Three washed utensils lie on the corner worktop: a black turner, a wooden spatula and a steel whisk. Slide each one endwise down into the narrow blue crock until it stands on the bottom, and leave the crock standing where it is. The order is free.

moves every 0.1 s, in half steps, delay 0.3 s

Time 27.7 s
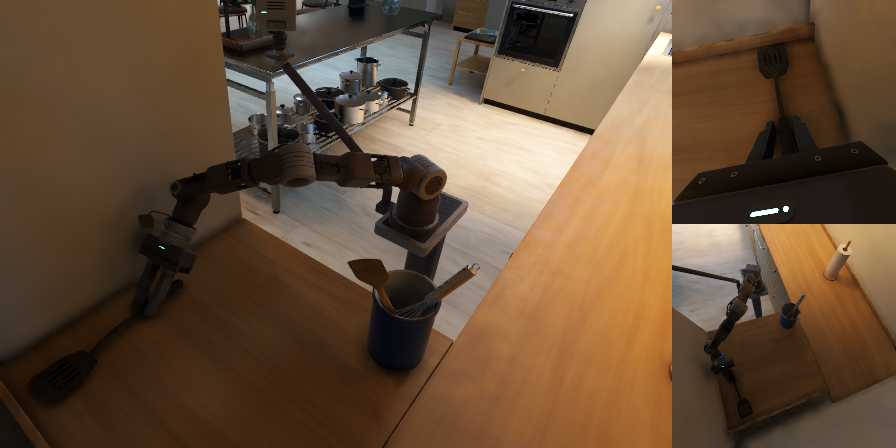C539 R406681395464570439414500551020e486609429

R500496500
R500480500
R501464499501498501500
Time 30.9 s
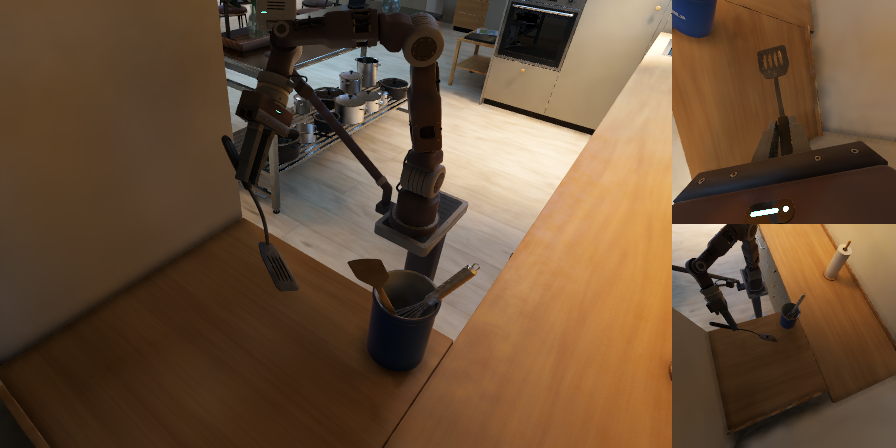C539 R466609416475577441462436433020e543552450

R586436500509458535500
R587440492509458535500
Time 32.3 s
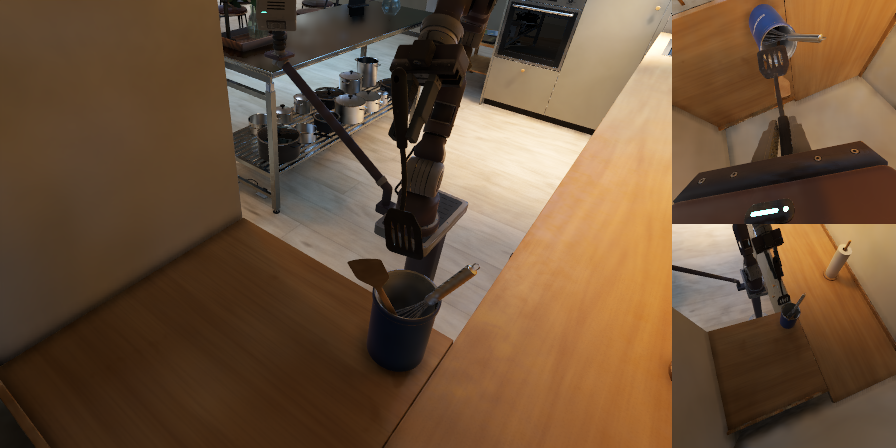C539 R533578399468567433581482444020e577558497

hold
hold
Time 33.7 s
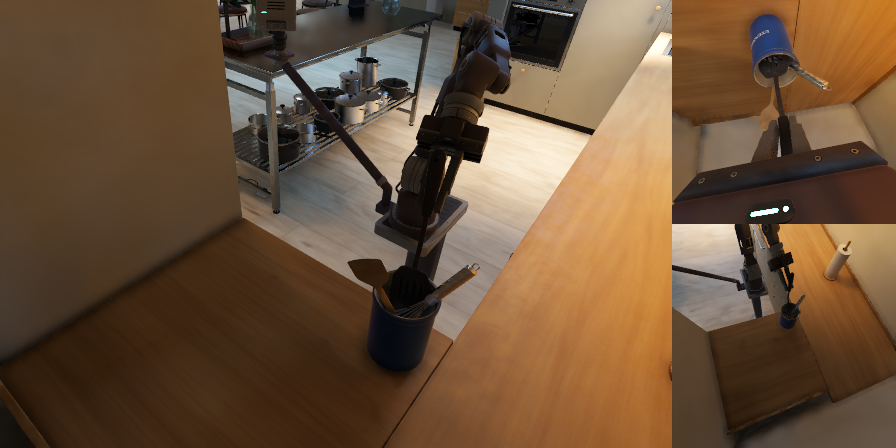C539 R544607391468564430590498456020e584561497

R500540503499500499500e526502477
R501532501e533504476
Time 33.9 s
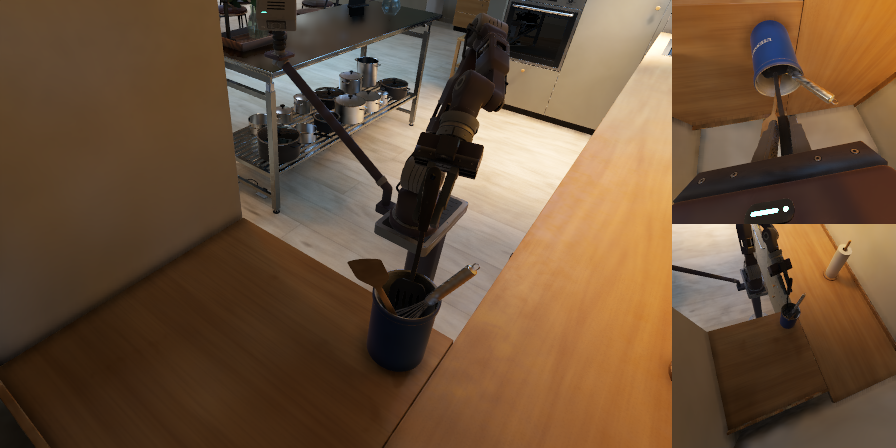C539 R544613391467564430590498456020e587561496

R501522501e527504476
R500512500e513500485
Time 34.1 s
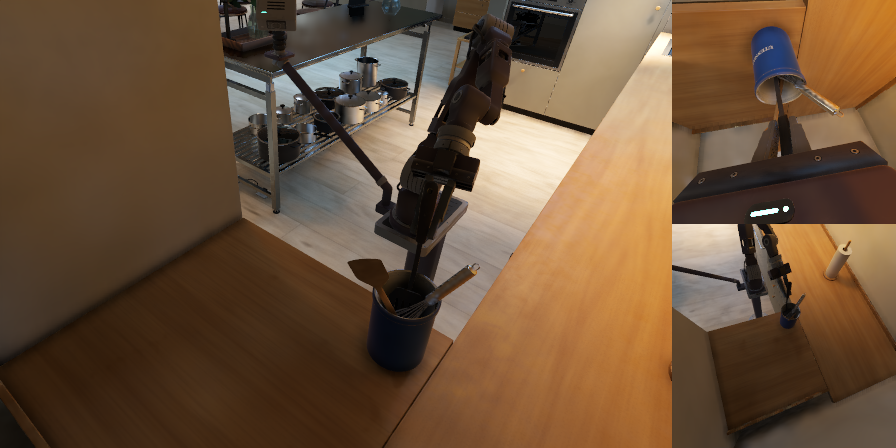C539 R544620391467564430590498456020e589561493

hold
hold
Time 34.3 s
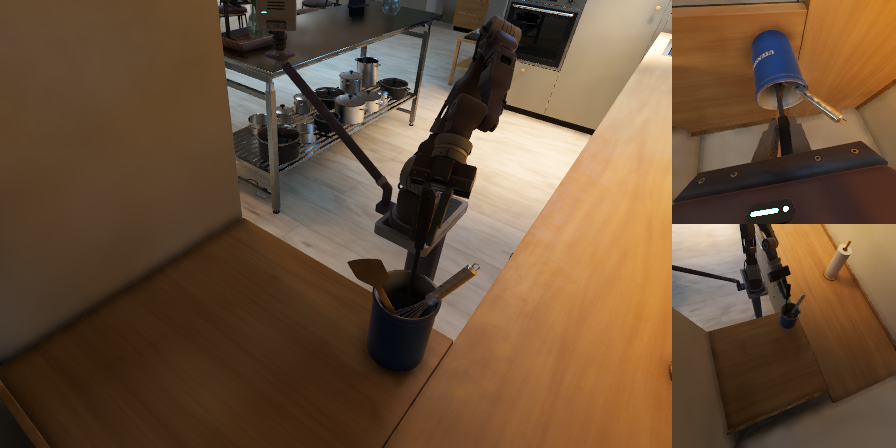C539 R544624392468563429590497456020e593561491

hold
R500500500500500500520
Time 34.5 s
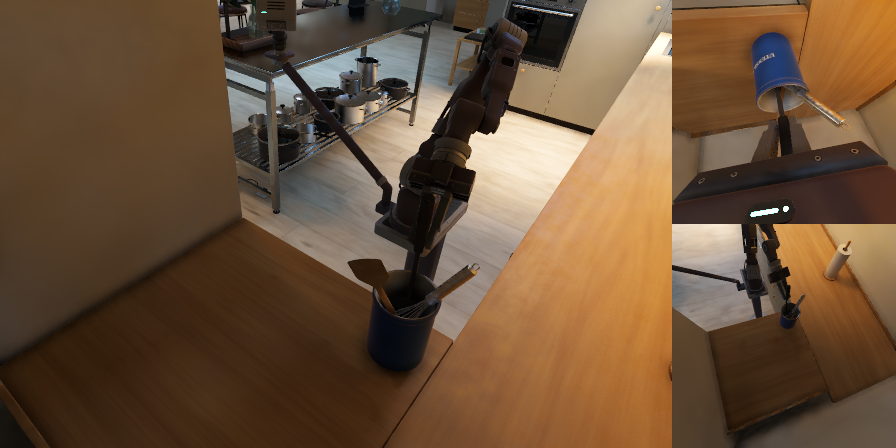C539 R544626392468563430590497456020e594562489

hold
hold
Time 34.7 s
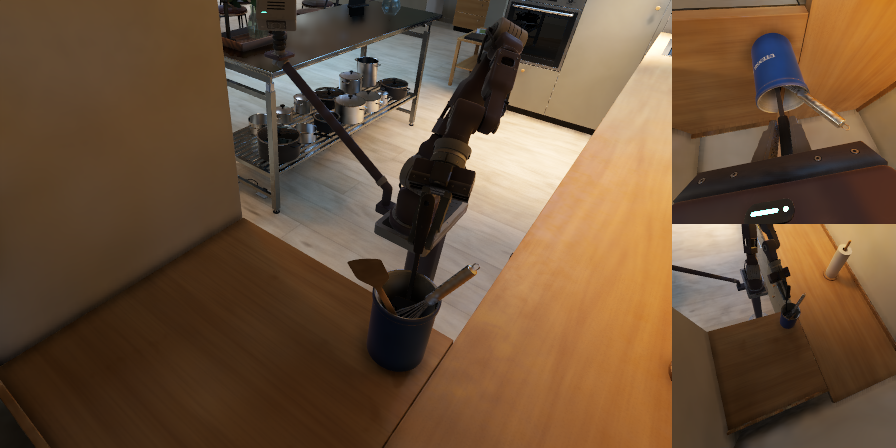C539 R544626392468564430590497456020e594562489

hold
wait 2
R505498510
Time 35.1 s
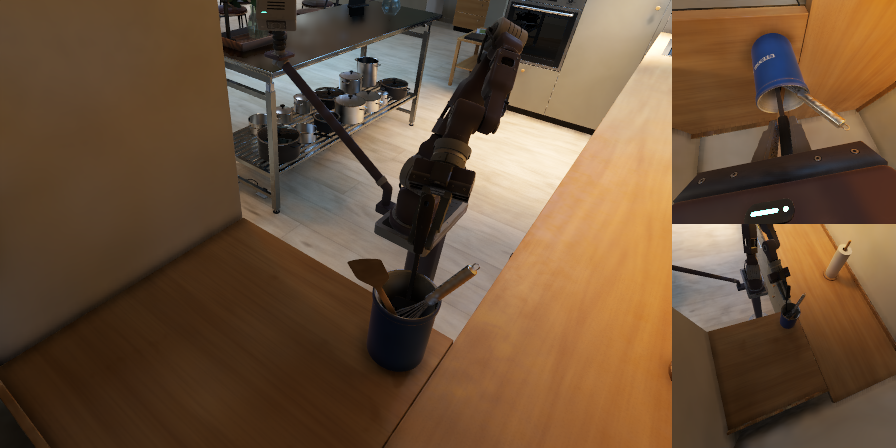C539 R544626392468564430590497456025e594561489

R511494523
R519490539e521534554
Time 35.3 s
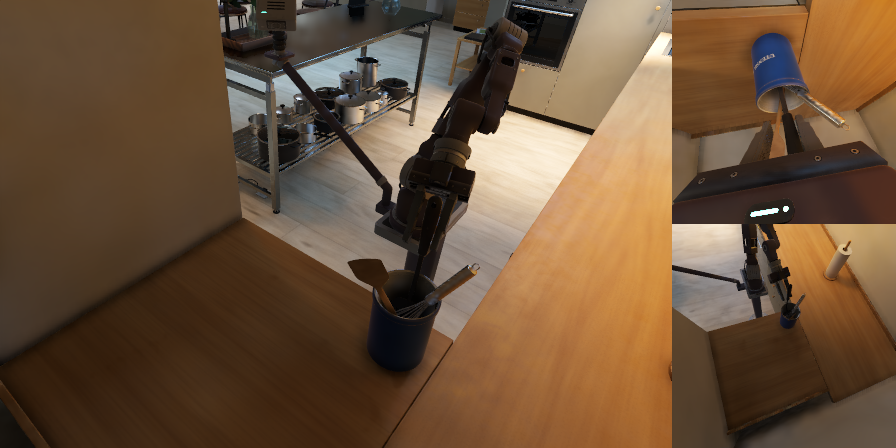C539 R544626392468564430590497456040e594562489

R526488552e528550571
R530476562e524562581
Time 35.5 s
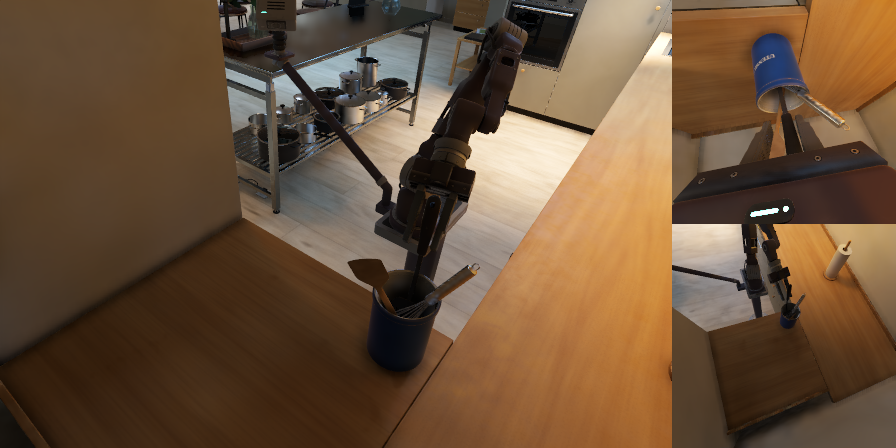C539 R544626392468564430590497456040e595562490

R530456562e517564580
R526448558e508558566
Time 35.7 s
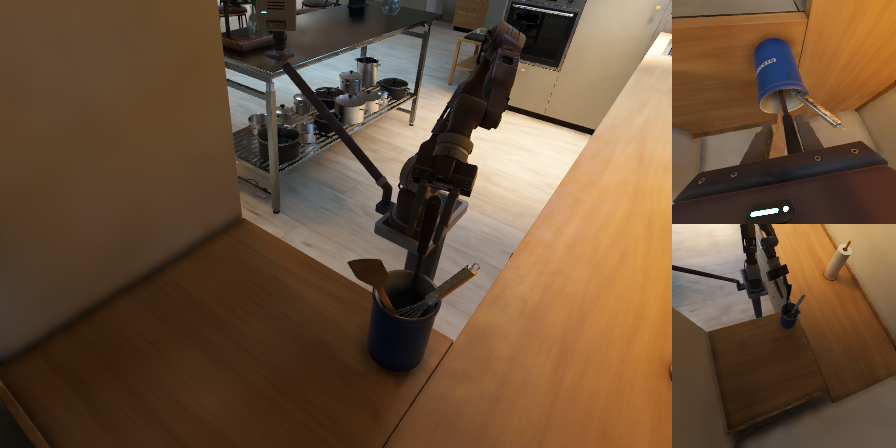C539 R546624396468563430590497456040e597565496

R523448553e503548551
R518462537e502532531
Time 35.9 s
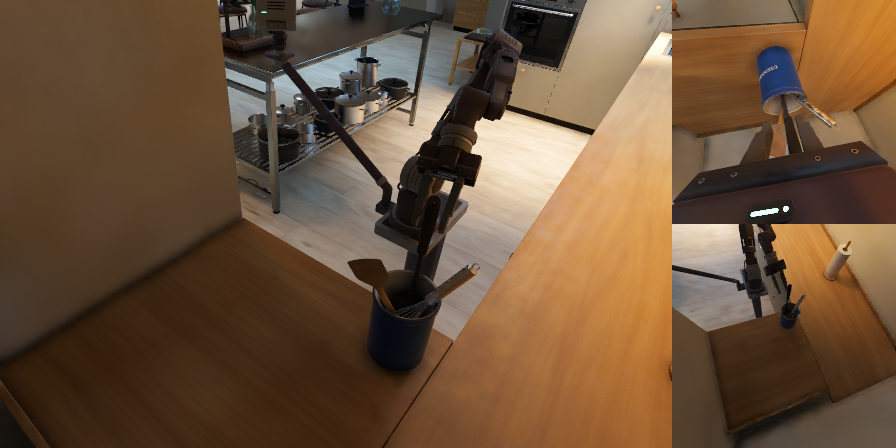C539 R549623401468563429590497456040e599572505

R508482518e501514511
hold
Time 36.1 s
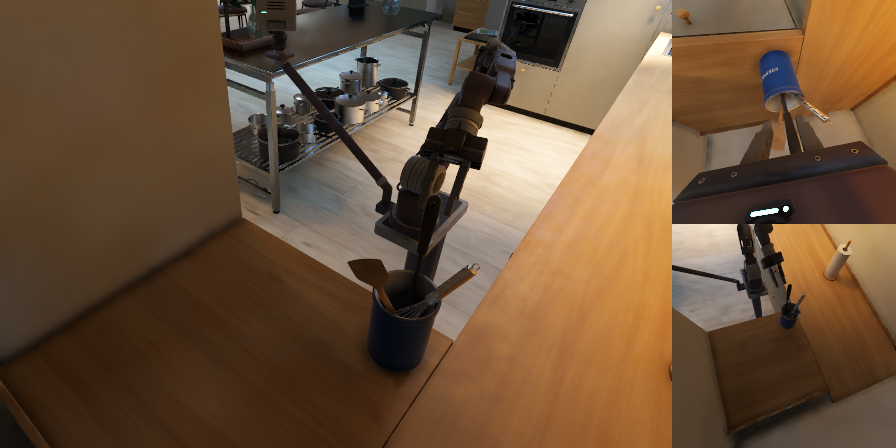C539 R553616409468563429590497456040e600579512

hold
hold
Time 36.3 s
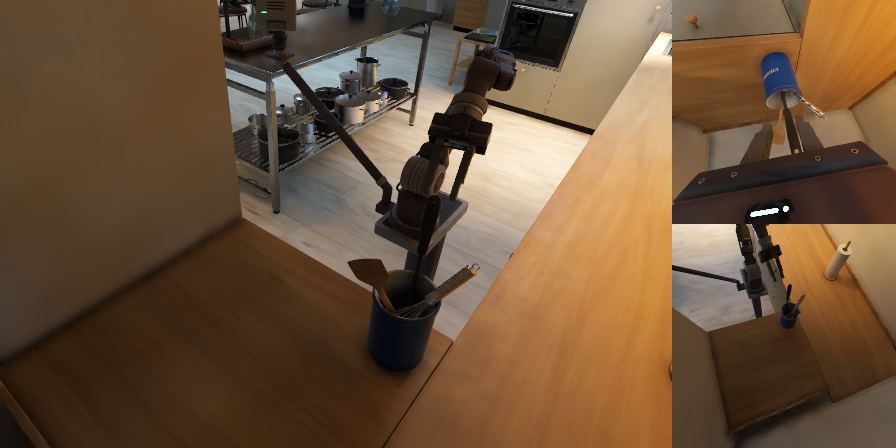C539 R555612414468563429590497456040e601583516

hold
hold
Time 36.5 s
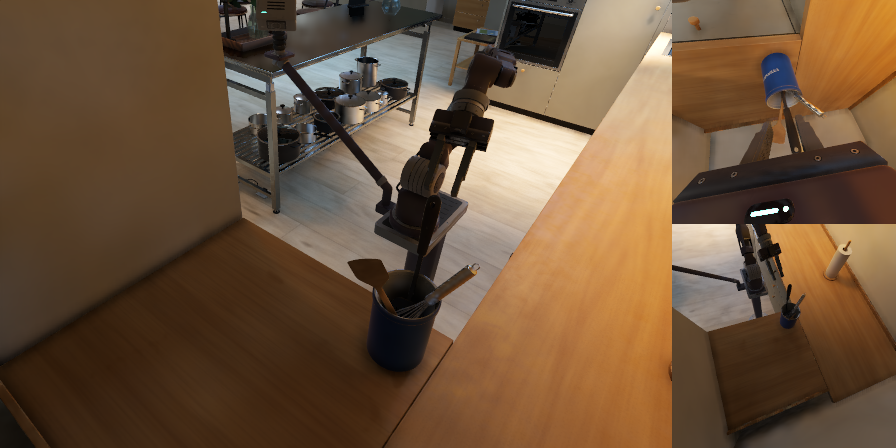C539 R555611415468563430590497456040e601583517

hold
hold
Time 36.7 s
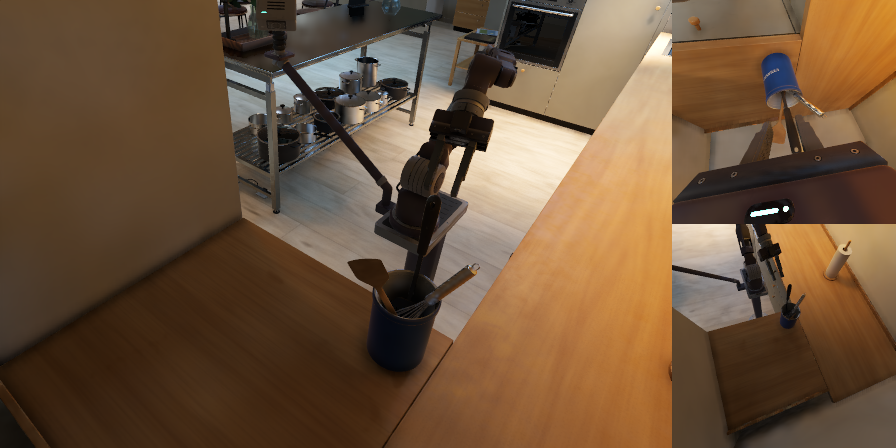C539 R555611414468563430590497456040e601583517

hold
hold
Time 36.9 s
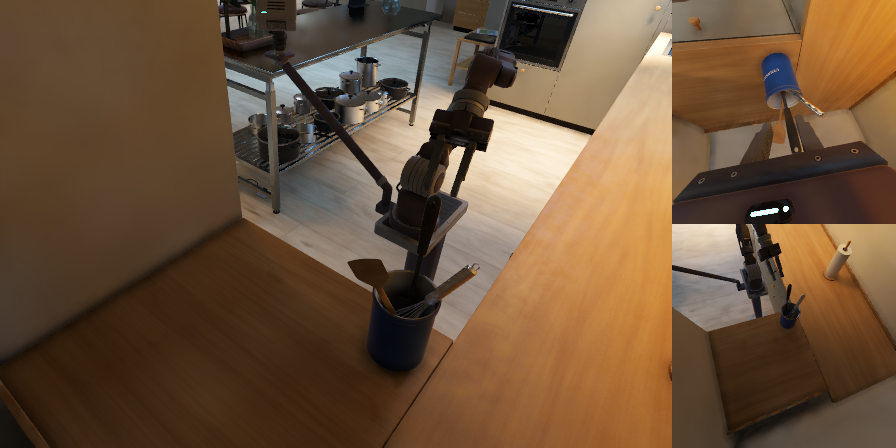C539 R555611414468563430590497456040e601583517

hold
hold
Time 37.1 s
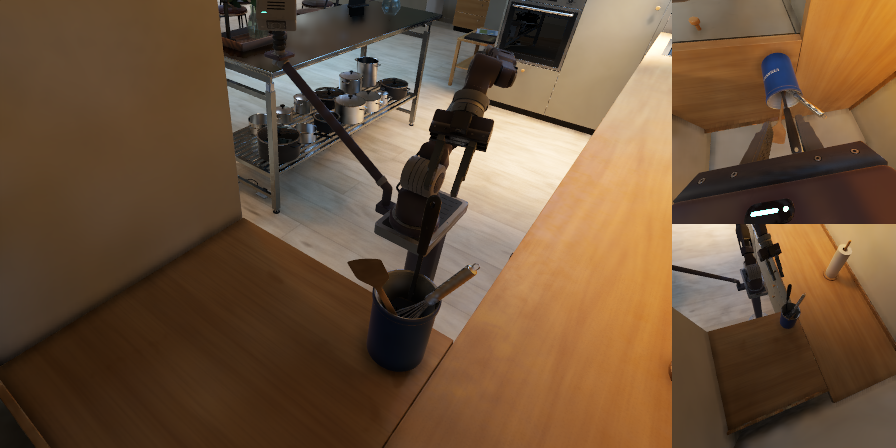C539 R555611414468563430590497456040e601583517

done
